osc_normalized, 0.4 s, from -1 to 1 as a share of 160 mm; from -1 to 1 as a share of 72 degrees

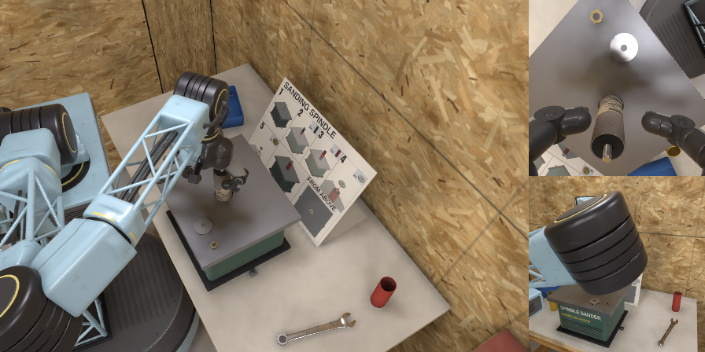R 393 -170 313, -1 0 -100, -80 61 0, 49, tips 0 -38 159, 30 118 163, 0 35 161, -30 121 160. Camera 266 -768 1183, 23 53 -81, 93 -37 2

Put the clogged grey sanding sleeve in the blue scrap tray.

[0.169, 0.164, 0.213, -0.003, -0.004, -0.290, 0.35, 0.000, 0.000, 0.000, 0.000, 0.014, -0.017, 0.000, 0.000, 0.000, 0.000, 0.014, -0.006]
